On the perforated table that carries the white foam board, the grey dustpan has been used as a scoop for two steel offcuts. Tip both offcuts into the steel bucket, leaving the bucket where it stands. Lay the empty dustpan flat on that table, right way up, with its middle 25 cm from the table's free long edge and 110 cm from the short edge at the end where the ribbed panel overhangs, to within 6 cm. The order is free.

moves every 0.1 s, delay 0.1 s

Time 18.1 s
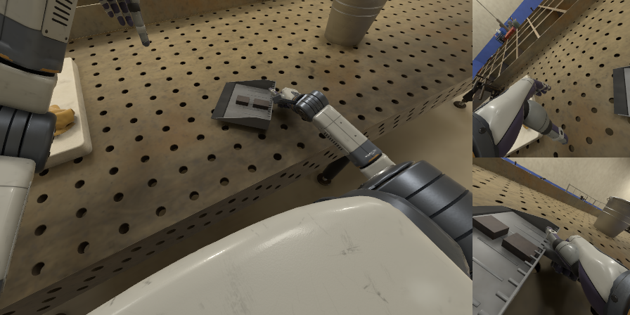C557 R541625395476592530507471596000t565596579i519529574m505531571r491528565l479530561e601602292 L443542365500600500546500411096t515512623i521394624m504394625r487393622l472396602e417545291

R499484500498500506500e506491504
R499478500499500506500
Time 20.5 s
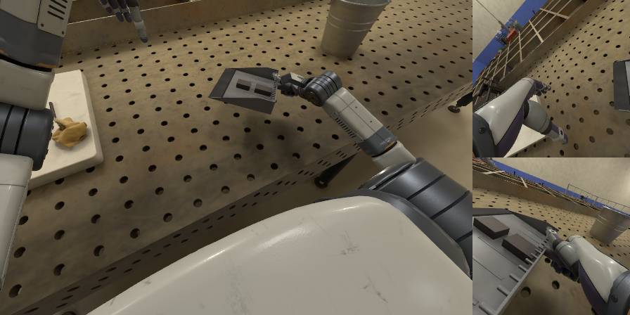C557 R540610395467590528509474596000t565596579i519529574m505530570r491528564l479530561e605595296 L443540365500600500546500411096t515512623i521394624m504394625r487393622l472396602e417543291

R500476498e500479500 L500478499e500479500
R500477498e500481500 L500479499e500480500
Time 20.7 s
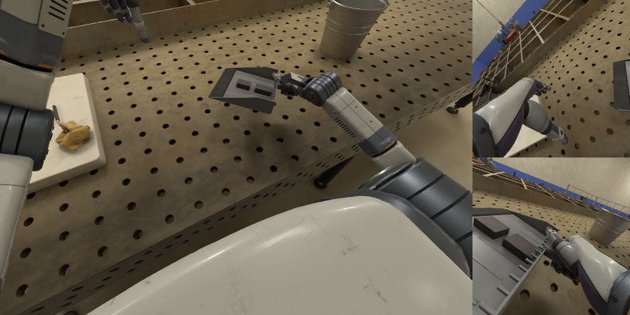C557 R540610395467590528509474596000t565596579i519529574m505530570r491528564l479530561e605595296 L443540365500600500546500411096t515512623i521394624m504394625r487393622l472396602e417544291

R500480499e499483499 L500482499e500483500
R500480499e499483499 L500482499e499483500
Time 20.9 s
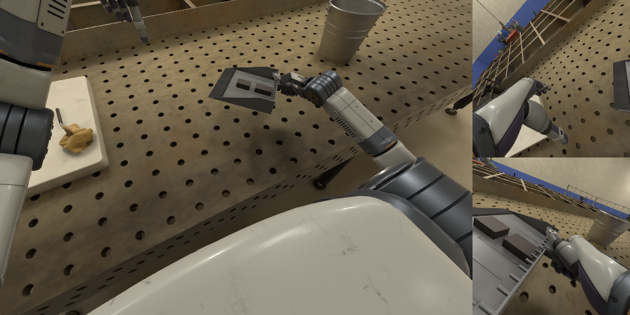C557 R540610395467590528509474596000t565596579i519529574m505530570r491528564l479530561e605595296 L443539365500600500546500411096t515512623i521394624m504394625r487393622l472396602e417543291

R500479499e499482499 L500481498e500482500
R500477499e499481499 L499480498e500481500
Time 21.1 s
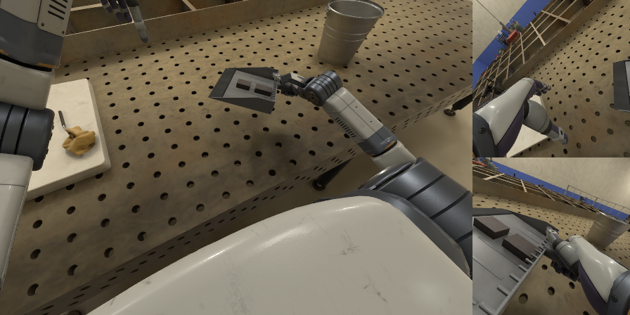C557 R540610395467590528509474596000t565596579i519529574m505530570r491528564l479530561e605595296 L444540366500600500546500411096t515512623i521394624m504394625r487393622l472396602e417543291

R500477499e499480499 L500479498e500480500
R500476499e499480499 L500479499e500479500
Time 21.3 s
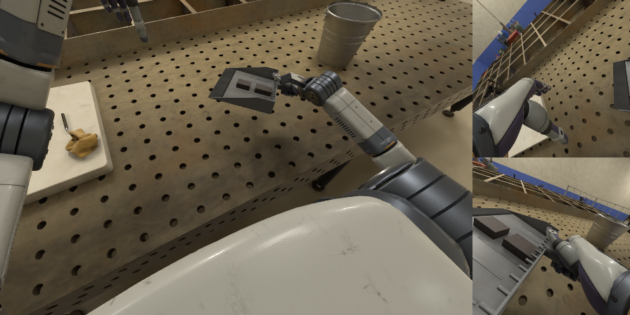C557 R540610395467590528509474596000t565596579i519529574m505530570r491528564l479530561e605595296 L443540365500600500546500411096t515512623i521394624m504394625r487393622l472396602e417543291

R500480498e499481498 L500482499e499482500
R500484498e499483497 L499487499e498486499
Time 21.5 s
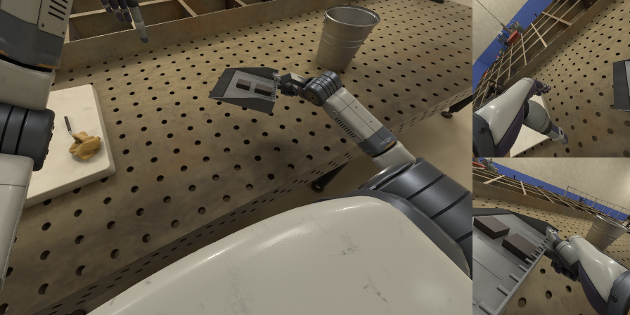C557 R540610395467590528509474596000t565596579i519529574m505530570r491528564l479530561e605595296 L444540365500600500546500411096t515512623i521394624m504394625r487393622l472396602e417544291

R500491498e497492498 L500494499
Re498499499 L500498499
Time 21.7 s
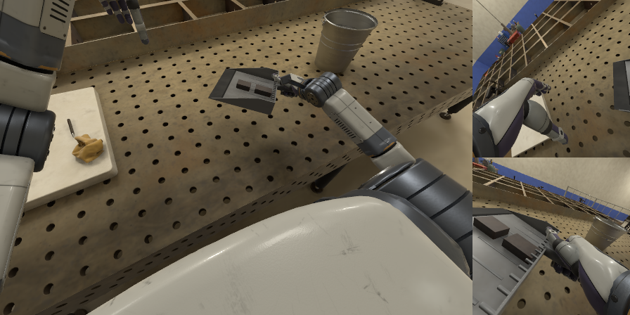C557 R540612395467590528509474596000t565596579i519529574m505530570r491528564l479530561e605596295 L443541365500600500546500411096t515512623i521394624m504394625r487393622l472396602e417545291

L500499499
hold
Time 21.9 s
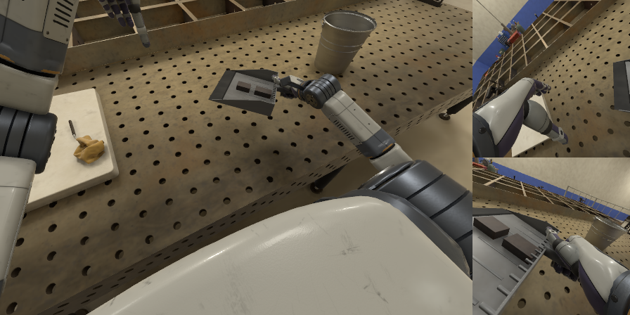C557 R540612395467590528509474596000t565596579i519529574m505530570r491528564l479530561e604596295 L443542366500600500546500411096t515512623i521394624m504394625r487393622l472396602e417545291

hold
R500496499
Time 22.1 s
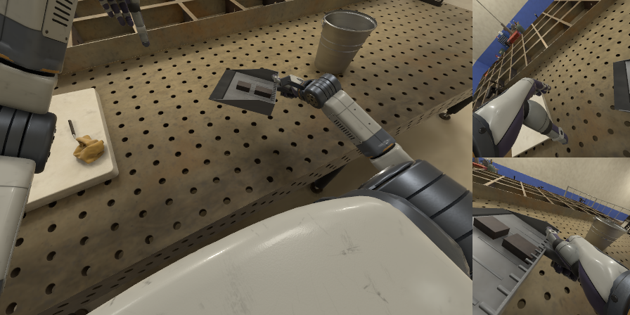C557 R540612395467590528509474596000t565596579i519529574m505530570r491528564l479530561e605596295 L443542365500600500546500411096t515512623i521394624m504394625r487393622l472396602e417545290

B500499500
B500496502
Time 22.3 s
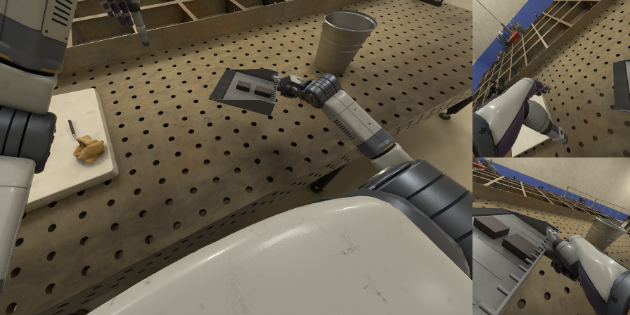C557 R540612395467590528509474596000t565596579i519529574m505530570r491528564l479530561e605596295 L443542365500600500546500411096t515512623i521394624m504394625r487393622l472396602e417545291

B500490504
B500483507
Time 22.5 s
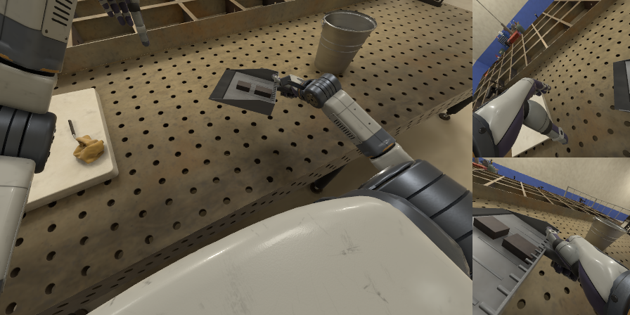C557 R540612395467590528509474596000t565596579i519529574m505530570r491528564l479530561e605596295 L443542365500600500546500411096t515512623i521394624m504394625r487393622l472396602e417545291

B500477509
B500472511
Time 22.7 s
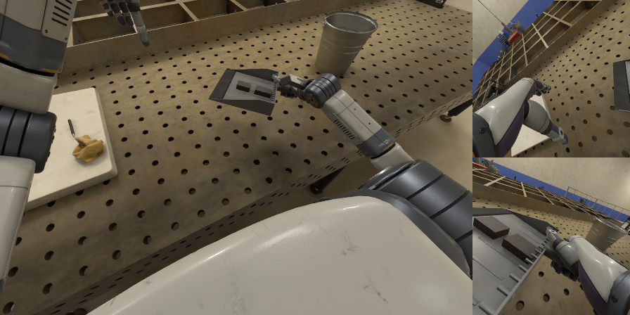C557 R540612395468590528509474596000t565596579i519529574m505530570r491528564l479530561e605596295 L443542365500600500546500411096t515512623i521394624m504394625r487393622l472396602e418545291

B499466513
B499460515
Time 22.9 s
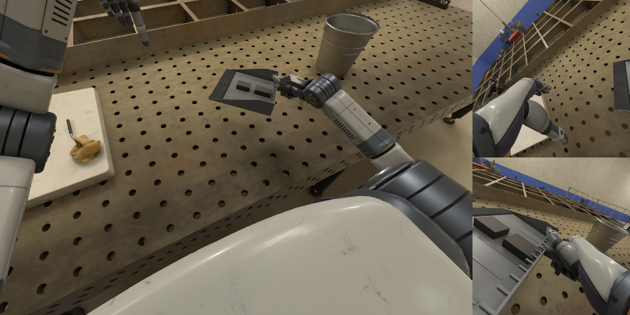C557 R540612395467590528509474596000t565596579i519529574m505530570r491528564l479530561e605596295 L443542365500600500546500411096t515512623i521394624m504394625r487393622l472396602e417545291

B499455517
B497450519
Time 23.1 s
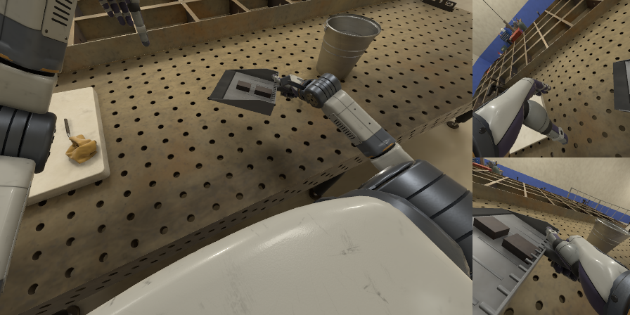C557 R540612395468590528509474596000t565596579i519529574m505530570r491528564l479530561e605596295 L443542365500600500546500411096t515512623i521394624m504394625r487393622l472396602e417545291

B496446521
B496442523
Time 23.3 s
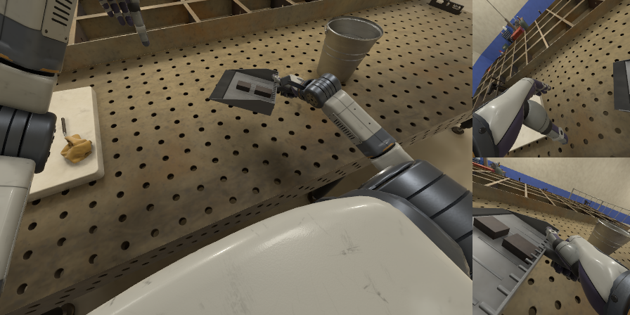C557 R540612395468590528509474596000t565596579i519529574m505530570r491528564l479530561e605596295 L443542365500600500546500411096t515512623i521394624m504394625r487393622l472396602e417545291

B494439524
B492435525
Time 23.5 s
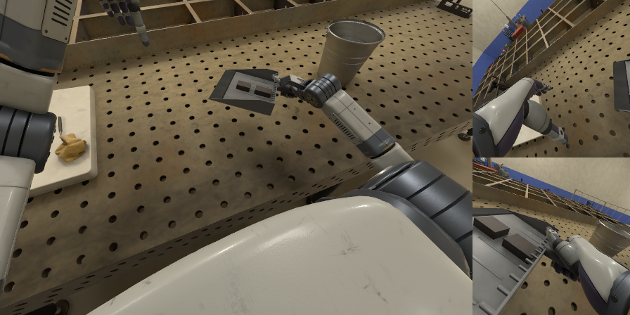C557 R540612395467590528509474596000t565596579i519529574m505530570r491528564l479530561e604596295 L443542365500600500546500411096t515512623i521394624m504394625r487393622l472396602e417545291

B491432526
B490430527
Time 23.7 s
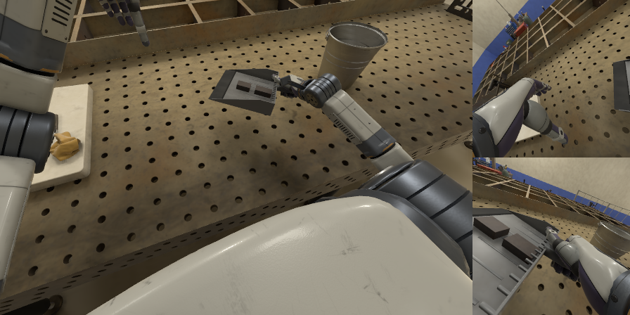C557 R540612395468590528509474596000t565596579i519529574m505530570r491528564l479530561e605596295 L443542365500600500546500411096t515512623i521394624m504394625r487393622l472396602e417545291

B488429528
B486428528
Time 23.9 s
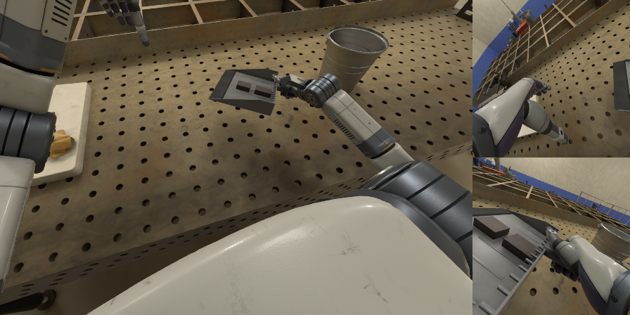C557 R540612395467590528509474596000t565596579i519529574m505530570r491528564l479530561e605596295 L443542365500600500546500411096t515512623i521394624m504394625r487393622l472396602e417545291

B485427529
R500497498501500503500 B483428528
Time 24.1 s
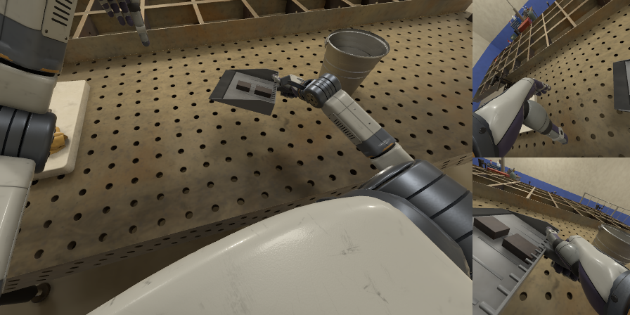C557 R540612395467590528509474596000t565596579i519529574m505530570r491528564l479530561e605596295 L443542365500600500546500411096t515512623i521394624m504394625r487393622l472396602e417545290

R500497499 B481428528
B480430528
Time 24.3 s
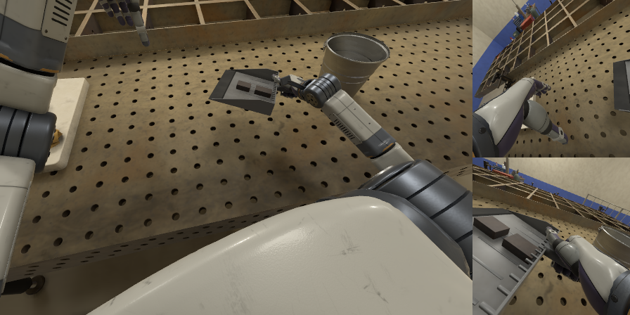C557 R540612395467590528509474596000t565596579i519529574m505530570r491528564l479530561e605596295 L443542365500600500546500411096t515512623i521394624m504394625r487393622l472396602e417545290

B479432528
B479434527
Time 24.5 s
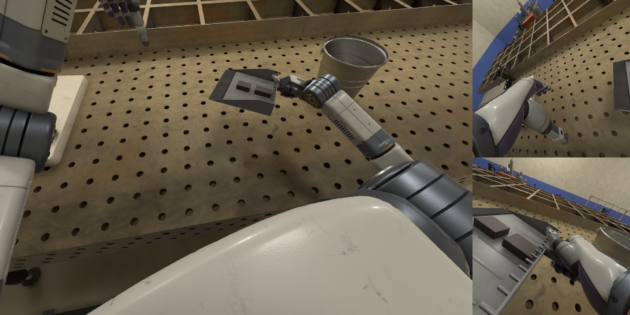C557 R540612395467590528509473596000t565596579i519529574m505530570r491528564l479530561e604596295 L443542365500600500546500411096t515512623i521394624m504394625r487393622l472396602e416545291

B479438525
B478441524
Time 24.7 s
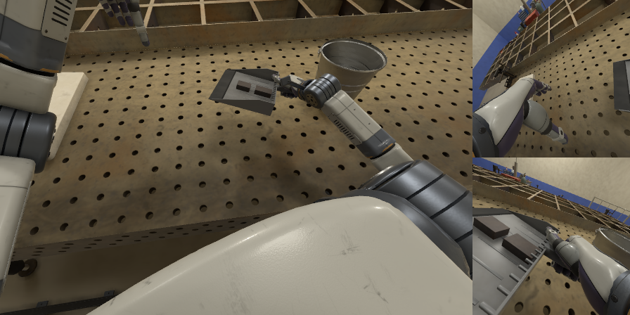C557 R540612395467590528509473596000t565596579i519529574m505530570r491528564l479530561e604596295 L443541365500600500546500411096t515512623i521394624m504394625r487393622l472396602e416545291

B478445523
B478449522
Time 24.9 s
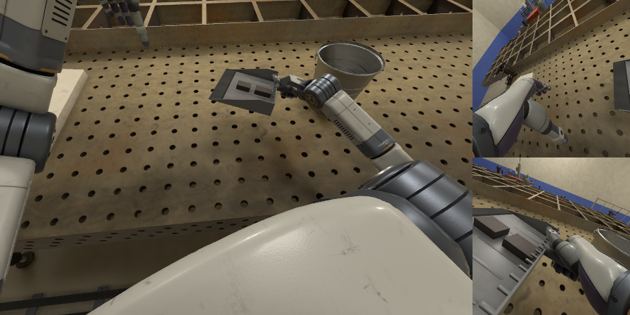C557 R540612395467590528509474596000t565596579i519529574m505530570r491528564l479530561e604596295 L443542365500600500546500411096t515512623i521394624m504394625r487393622l472396602e417545290

B480454520
B481458518
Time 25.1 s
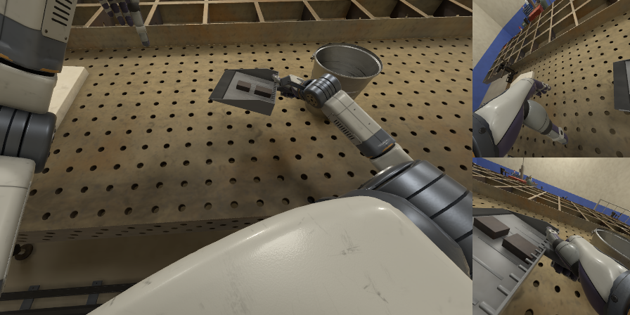C557 R540612395467590528509473596000t565596579i519529574m505530570r491528564l479530561e604596295 L443542365500600500546500411096t515512623i521394624m504394625r487393622l472396602e416545290

B482463516
B484467514
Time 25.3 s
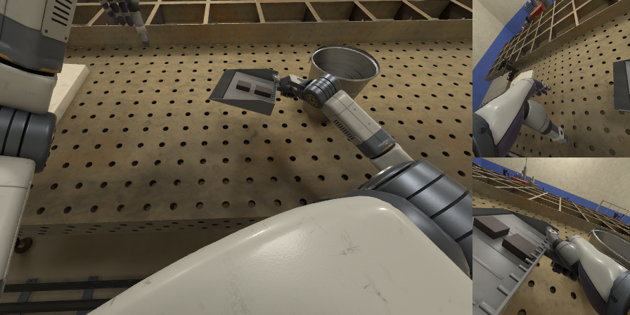C557 R540612395467590528509473596000t565596579i519529574m505530570r491528564l479530561e604596295 L443541365500600500546500411096t515512623i521394624m504394625r487393622l472396602e416545291

B487473512
B489479509
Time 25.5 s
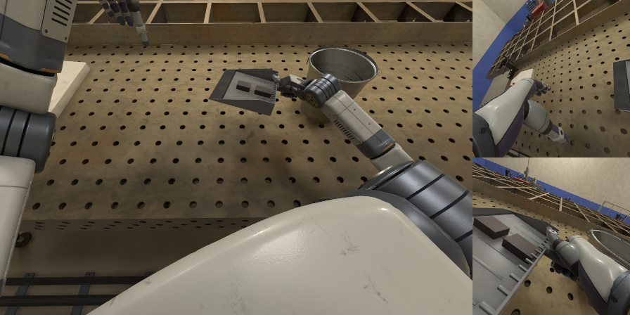C557 R540612395467590528509473596000t565596579i519529574m505530570r491528564l479530561e604596295 L443542365500600500546500411096t515512623i521394624m504394625r487393622l472396602e417545291

B491484507
B494489505
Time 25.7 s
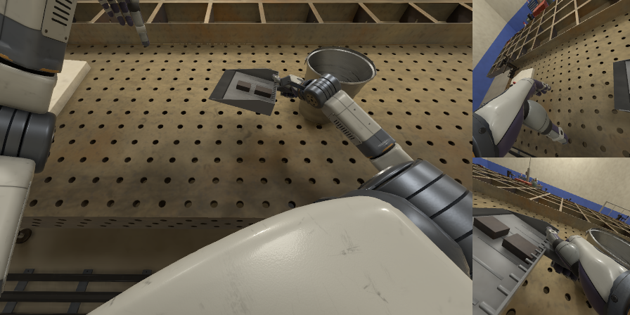C557 R540612395467590528509473596000t565596579i519529574m505530570r491528564l479530561e604596295 L443541365500600500546500411096t515512623i521394624m504394625r487393622l472396602e416545291

B497494503
hold
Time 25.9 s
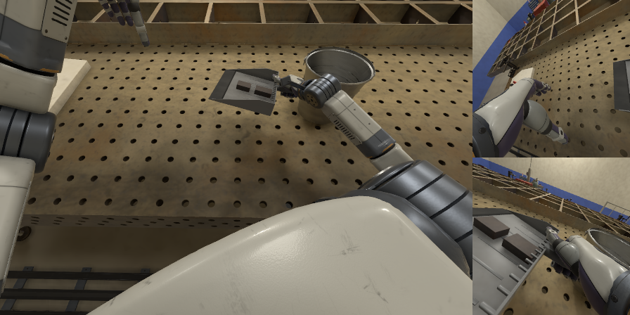C557 R540612395467590528509473596000t565596579i519529574m505530570r491528564l479530561e604596295 L443541365500600500546500411096t515512623i521394624m504394625r487393622l472396602e416545291

hold
hold
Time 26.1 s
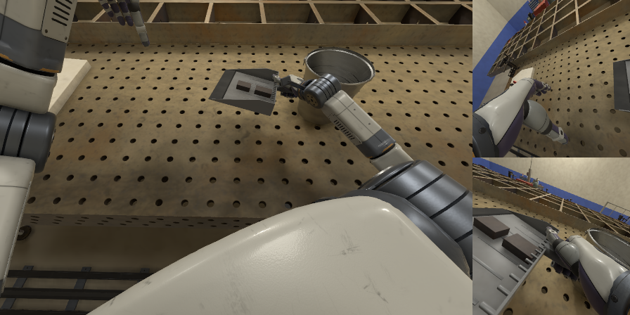C557 R540612395467590528509473596000t565596579i519529574m505530570r491528564l479530561e604596295 L443542365500600500546500411096t515512623i521394624m504394625r487393622l472396602e417545291

hold
hold
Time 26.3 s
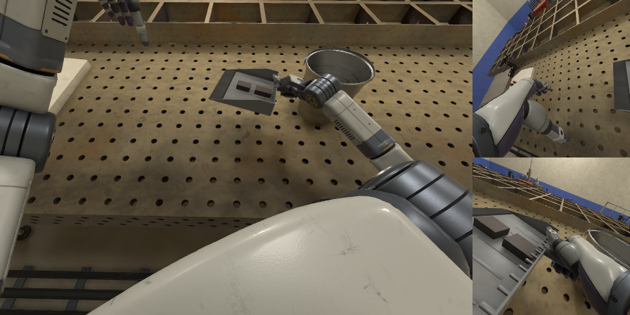C557 R540612395467590528509473596000t565596579i519529574m505530570r491528564l479530561e605596295 L443542365500600500546500411096t515512623i521394624m504394625r487393622l472396602e417545291

hold
hold
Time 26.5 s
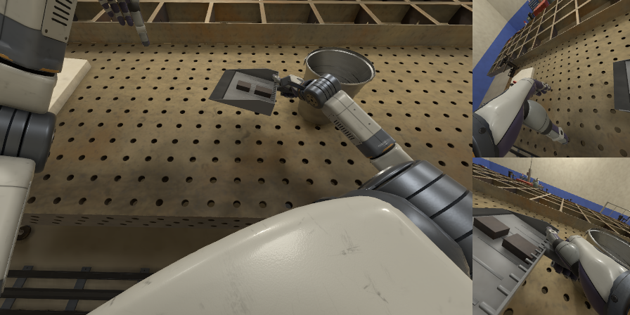C557 R540612395467590528509473596000t565596579i519529574m505530570r491528564l479530561e605596295 L443542365500600500546500411096t515512623i521394624m504394625r487393622l472396602e417545291

hold
R500496499
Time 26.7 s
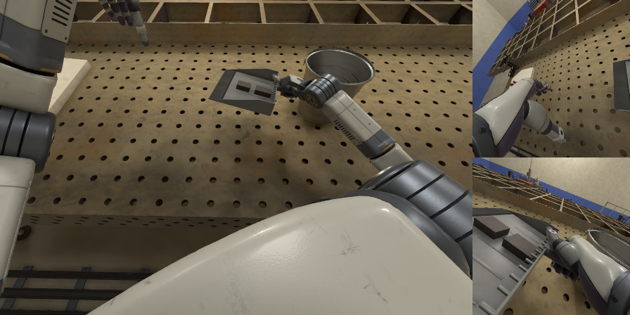C557 R540612395467590528509473596000t565596579i519529574m505530570r491528564l479530561e604596295 L443542365500600500546500411096t515512623i521394624m504394625r487393622l472396602e417545291

R503491500500501503500
R508484502500502502500
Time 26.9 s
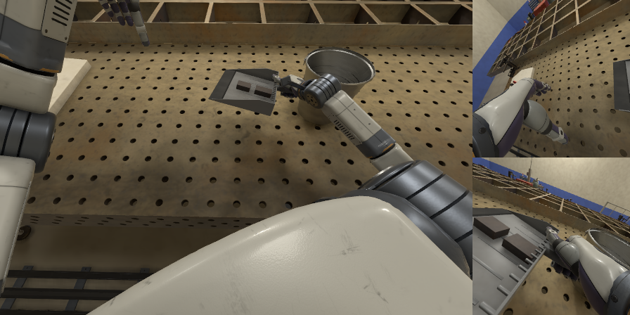C557 R540612395467590528509473596000t565596579i519529574m505530570r491528564l479530561e605596295 L443542365500600500546500411096t515512623i521394624m504394625r487393622l472396602e417545291

R516472506501505502500
R524463508501507501500
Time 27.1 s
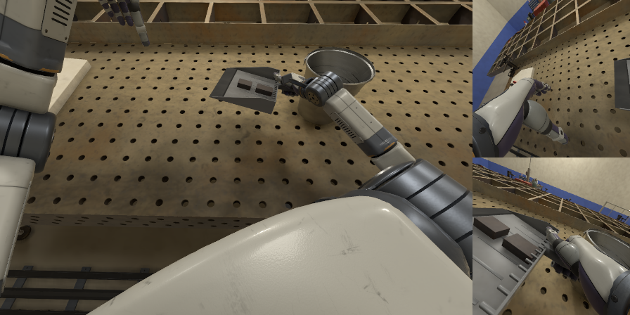C557 R542610396468590529510473596000t565596579i519529574m505530570r491528564l479530561e605595295 L443542365500600500546500411096t515512623i521394624m504394625r487393622l472396602e417545291

R532456510502508500500
R540453510503508499500
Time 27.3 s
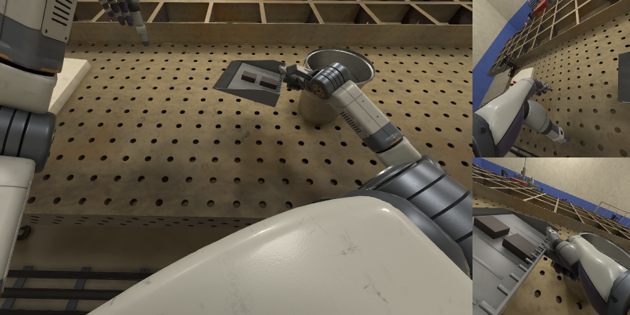C557 R546603398470590531515472595000t565596579i519529574m505530570r491528564l479530561e607592297 L443542365500600500546500411096t515512623i521394624m504394625r487393622l472396602e417545291

R545456509504508499500
R550461508505508499500
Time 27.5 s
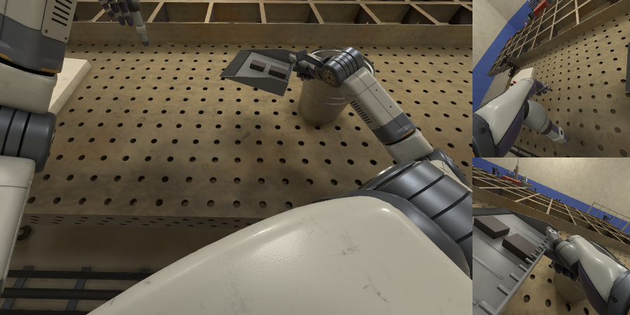C557 R555594400474590534519470593000t565596579i519529574m505530570r491528564l479530561e609588298 L443542365500600500546500411096t515512623i521394624m504394625r487393622l472396602e417545291

R554466507505508499500
R557471505505508499500
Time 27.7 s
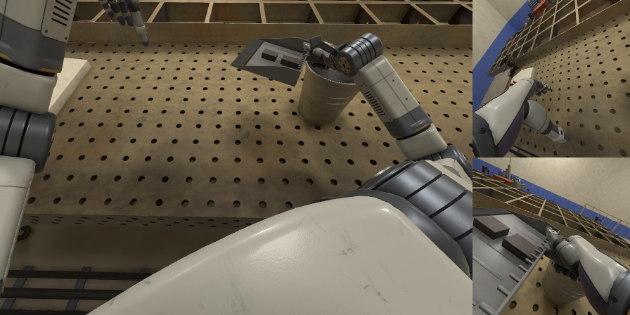C557 R565586402479590538524467591000t565596579i519529574m505530570r491528564l479530561e611585297 L443542365500600500546500411096t515512623i521394624m504394625r487393622l472396602e417545291

R559478503504507500500
R561483501503506501500
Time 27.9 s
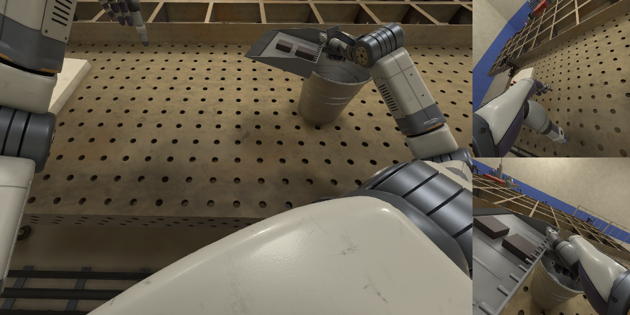C557 R577580404483589542528464589000t565596579i519529574m505530570r491528564l479530561e613584295 L443542365500600500546500411096t515512623i521394624m504394625r487393622l472396602e417545291

R563488500502505501500
R563492498501505502500
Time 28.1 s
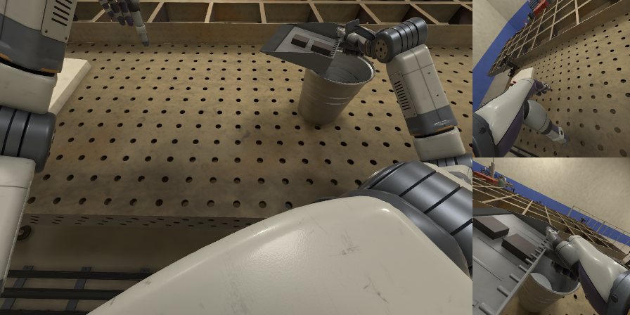C557 R589578405486589544531462587000t565596579i519529574m505530570r491528564l479530561e613585293 L443542365500600500546500411096t515512623i521394624m504394625r487393622l472396602e417545291

R563498497501505502500e503502490
R563503496501504502500
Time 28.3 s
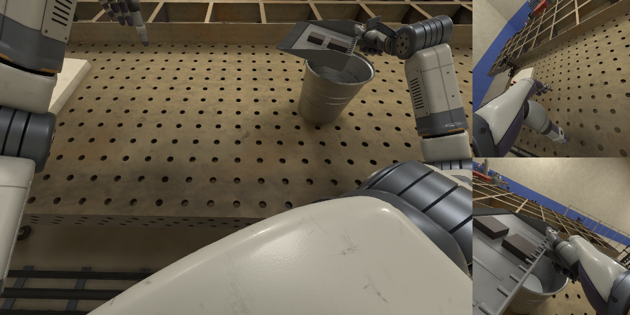C557 R603576405488589544533462586000t565596579i519529574m505530570r491528564l479530561e614586291 L443542365500600500546500411096t515512623i521394624m504394625r487393622l472396602e417545291

R563507495501503502500
R562509494501503503500
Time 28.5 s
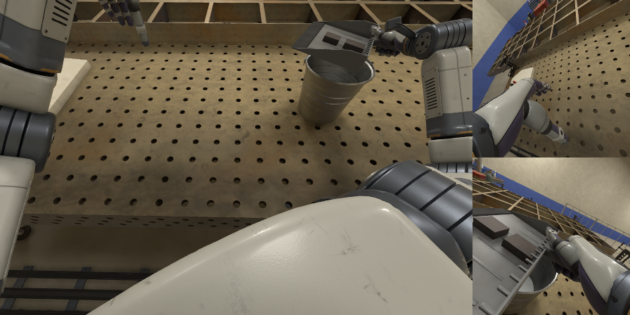C557 R616578404489589545536462585000t565596579i519529574m505530570r491528564l479530561e614585289 L443542365500600500546500411096t515512623i521394624m504394625r487393622l472396602e417545291

R560512494
R560515493502502502500
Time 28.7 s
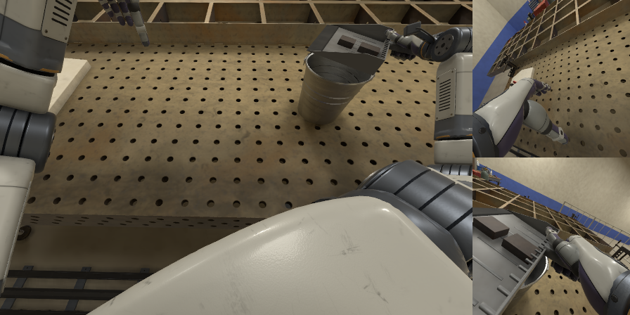C557 R629580403490589545537462585000t565596579i519529574m505530570r491528564l479530561e615586289 L443542365500600500546500411096t515512623i521394624m504394625r487393622l472396602e417545291

R560518493501502502500
R558518493501502502500e503490503
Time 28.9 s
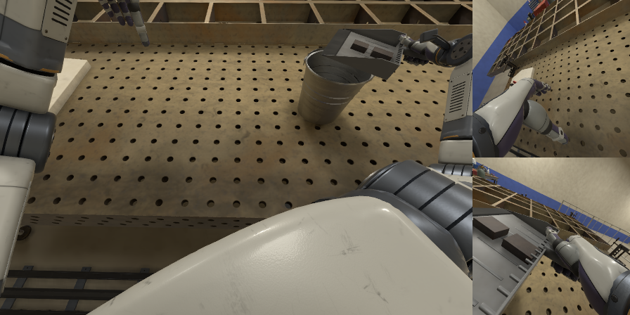C557 R641584402490589545538462584000t565596579i519529574m505530570r491528564l479530561e615585288 L443542365500600500546500411096t515512623i521394624m504394625r487393622l472396602e417545291

R553515494500501500500
R547508495499501498500
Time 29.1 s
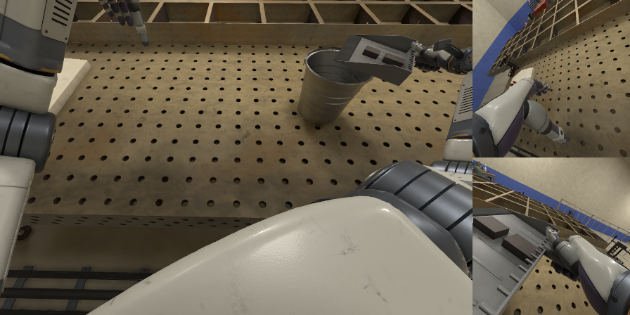C557 R654589401490589545539462584000t565596579i519529574m505530570r491528564l479530561e615583289 L443542365500600500546500411096t515512623i521394624m504394625r487393622l472396602e417545291

R535492500497499494500
R522476504494497490500
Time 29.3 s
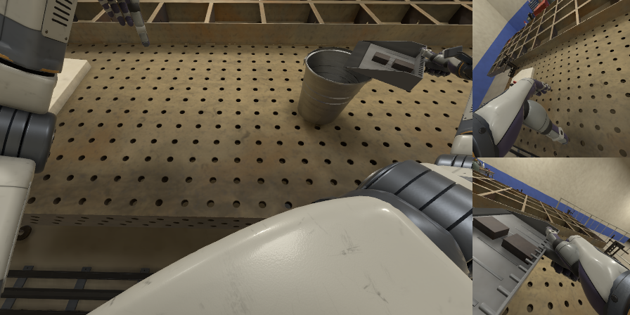C557 R664592400493590543538462584000t565596579i519529574m505530570r491528564l479530561e616580292 L443542365500600500546500411096t515512623i521394624m504394625r487393622l472396602e416545291

R509462509491496486500
R501455512490496484500
